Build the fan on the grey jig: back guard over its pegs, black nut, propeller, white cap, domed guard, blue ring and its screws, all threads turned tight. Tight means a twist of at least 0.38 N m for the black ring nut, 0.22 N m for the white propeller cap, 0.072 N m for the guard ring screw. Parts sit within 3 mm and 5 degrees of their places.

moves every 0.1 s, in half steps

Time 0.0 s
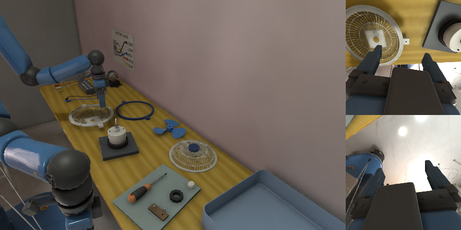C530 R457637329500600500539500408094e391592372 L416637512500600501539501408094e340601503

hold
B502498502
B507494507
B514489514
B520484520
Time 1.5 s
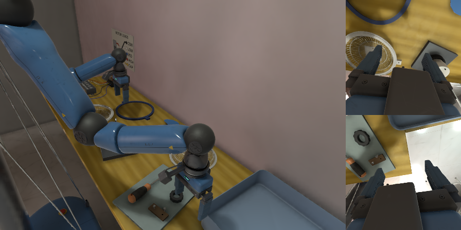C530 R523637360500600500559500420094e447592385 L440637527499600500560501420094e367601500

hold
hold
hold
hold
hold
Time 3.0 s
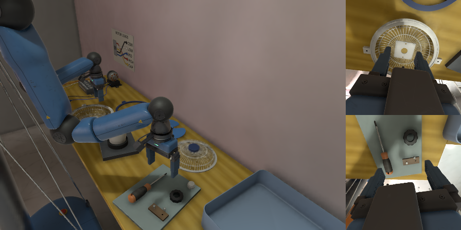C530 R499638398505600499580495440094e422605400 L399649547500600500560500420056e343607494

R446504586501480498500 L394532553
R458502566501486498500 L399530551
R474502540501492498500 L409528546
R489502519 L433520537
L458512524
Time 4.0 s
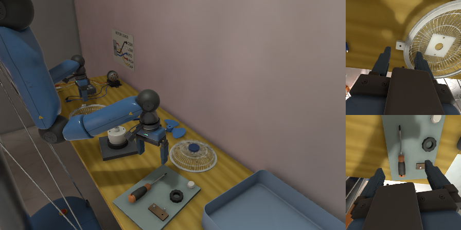C530 R491639411507600500585494448094e412606403 L374657559500600500559500419056e337607489

hold
hold
L498516499
L498532499500498500500
L497542498
L498542499
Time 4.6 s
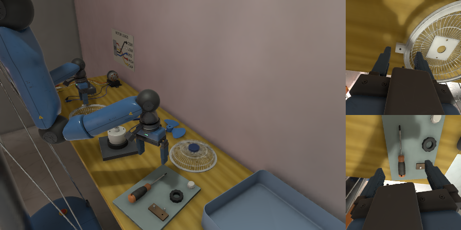C530 R491639411507600500585494448094e412606403 L373663559500600500560500420056e337607488

L498536499
L500526500
L500514500
L500502500
hold
hold
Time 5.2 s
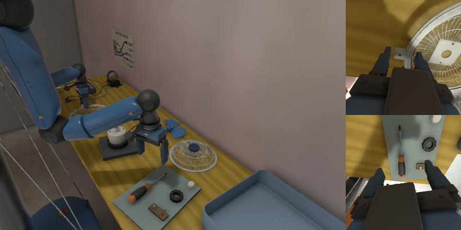C530 R491639411507600500585494448094e412606403 L373669559500600500560500420056e337607488

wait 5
L498500499502500501460
L498500499502500501460
L500498500500500500460
hold
L499500502500500500460
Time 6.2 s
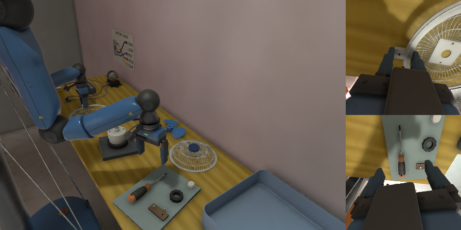C530 R491639411507600500585494448094e412606403 L373669559500600500560500420041e337607488

L500500500500500500490
L500500500500500500490
L500500500500500500490
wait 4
R500494500 L500496500
R500482500e500482500 L500482500e498482499
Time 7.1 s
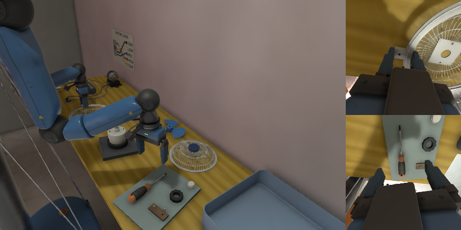C530 R491638411507600500585494448094e412606403 L373668559500600500560500420040e337607488

R500466500e500464500 L500464500e500464500
R498458499e500458500 L500456500e500456500
R498460499e500460500 L498458499500500500490e500460500
R500470500e498466499 L498468499498500499490e500466500
R500486500 L500486500498500499490
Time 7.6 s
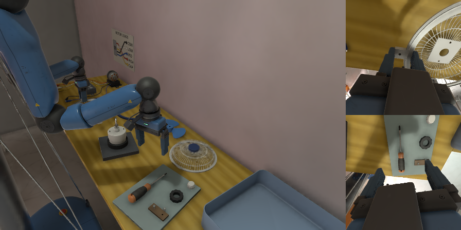C530 R491628411507600501585494448094e412596403 L373658559499600500560501420039e337597488

hold
hold
hold
hold
hold
hold
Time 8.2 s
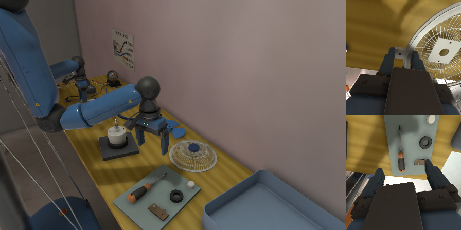C530 R491628411507600500585494448094e412596403 L373659559499600500560501420039e337596488

hold
L511484490
L522468478498502499500
L537450462497506498500
L550434448497506498500
